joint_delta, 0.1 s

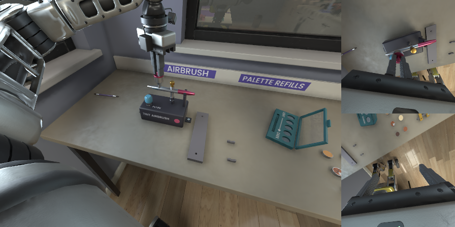R joints -8 131 34 108 -44 94 -144, 334 -282 314, 0 0 -100, 0 -100 0, 110. L joints 104 57 -87 97 99 -103 -154, 449 294 191, 2 0 -100, -26 -97 0, 12. Torso joints 392. Base. Head 31 45. Camera 109 42 408, 61 37 -70, 52 -86 0

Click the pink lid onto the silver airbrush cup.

R501502502496502503499500 L522496472495515504497496 T498 B500500500
